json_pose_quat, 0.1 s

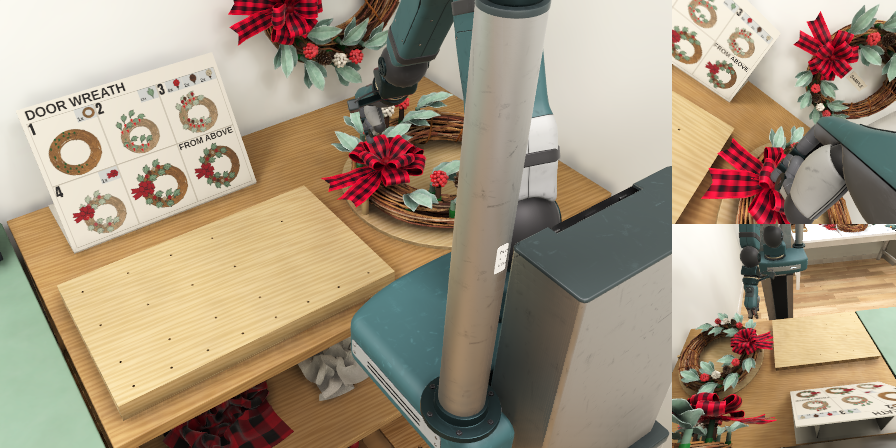R 530 -118 194, 0 -2 -100, 97 -24 1, 0, tips 21 44 80, 17 48 124, 6 44 75. Base. Camera -412 541 940, 66 -40 -64, -54 -84 -3
{"arm": {"position": [0.530, -0.118, 0.194], "rotation": [0.010, 0.788, 0.616, -0.007], "gripper": 0.000, "thumb": [0.021, 0.044, 0.080], "index": [0.017, 0.048, 0.124], "middle": [0.006, 0.044, 0.075]}, "base": [0.000, 0.000, 0.000]}

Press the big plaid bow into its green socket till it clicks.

{"arm": {"position": [0.502, -0.071, 0.200], "rotation": [0.008, 0.760, 0.649, -0.010], "index": [0.017, 0.047, 0.124]}}
